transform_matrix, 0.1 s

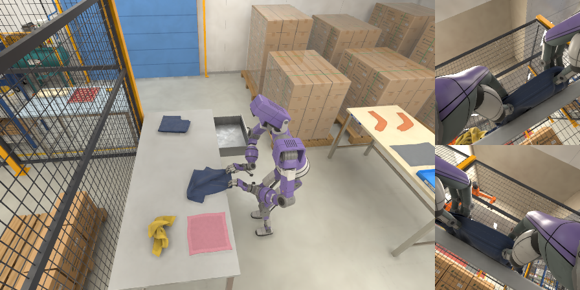R 394 -38 821, 88 24 -41, 40 10 91, 0, tips 15 47 121, 22 59 126, 3 56 125, -13 54 122. L 392 75 822, 88 -23 -41, -39 11 -91, 0, tips 16 -46 122, 19 -60 126, 4 -56 125, -13 -54 122. Base. Camera 592 1176 2262, -7 -73 -68, -100 8 1
right matrix: -0.266 0.397 0.878 0.394 0.964 0.104 0.245 -0.038 0.005 0.912 -0.410 0.821; gripper: 0.000; thumb: 0.015 0.047 0.121; index: 0.022 0.059 0.126; middle: 0.003 0.056 0.125; ring: -0.013 0.054 0.122
left matrix: -0.252 -0.392 0.884 0.392 -0.968 0.107 -0.229 0.075 -0.005 -0.914 -0.407 0.822; gripper: 0.000; thumb: 0.016 -0.046 0.122; index: 0.019 -0.060 0.126; middle: 0.004 -0.056 0.125; ring: -0.013 -0.054 0.122
base: 0.000 0.000 0.000

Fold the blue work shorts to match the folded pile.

right matrix: -0.266 0.391 0.881 0.383 0.964 0.107 0.244 -0.040 0.001 0.914 -0.405 0.823; gripper: 0.012; thumb: 0.015 0.034 0.125; index: 0.021 0.059 0.126; middle: 0.004 0.059 0.126; ring: -0.013 0.059 0.122
left matrix: -0.253 -0.390 0.885 0.381 -0.967 0.105 -0.230 0.077 -0.003 -0.915 -0.404 0.823; gripper: 0.013; thumb: 0.015 -0.034 0.125; index: 0.021 -0.059 0.125; middle: 0.004 -0.059 0.126; ring: -0.013 -0.060 0.122
